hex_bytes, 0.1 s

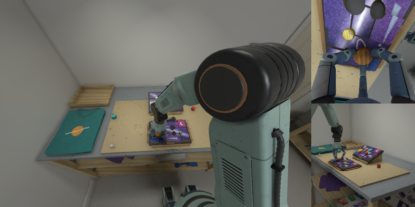R 19 624 315, -1 100 0, -19 0 -98, 44, tips 0 -30 146, 26 15 146, -26 15 146. Base. Camera 678, 0 74 68, 100 0 0

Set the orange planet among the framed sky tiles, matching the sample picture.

800800800800800800B038007EC80081480D8007EC807800800800800
